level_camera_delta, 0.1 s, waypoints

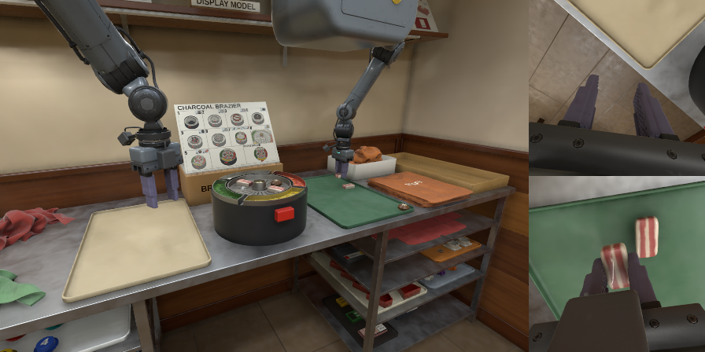R 359 386 1236, 0 100 1, 45 1 -89, 28. L -234 231 575, 0 100 0, 58 0 81, 44. Base. Camera 448, 0 30 95, 100 1 0

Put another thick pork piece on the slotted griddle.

R450450450500495500495 L500501500500499501500 B500500500
